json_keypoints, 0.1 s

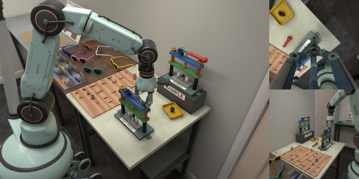R 347 -249 200, 1 -1 -100, -98 -21 0, 5, tips 0 -11 146, 9 5 146, -9 3 146. Base. Camera -127 -754 813, 50 61 -61, 78 -63 0
{"arm": {"points": [346.2, -248.0, 320.3, 359.0, -246.4, 200.3, 334.9, -251.6, 200.2], "thumb": [0.0, -10.6, 146.4], "index": [9.4, 4.7, 146.5], "middle": [-9.2, 3.5, 146.3]}, "base": [0.0, 0.0, 0.000]}

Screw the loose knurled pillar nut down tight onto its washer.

{"arm": {"points": [347.3, -249.0, 313.8, 363.2, -254.1, 193.7, 330.6, -244.0, 193.8], "thumb": [0.0, -14.4, 148.3], "index": [10.0, 11.5, 148.4], "middle": [-15.2, 3.3, 148.3]}}
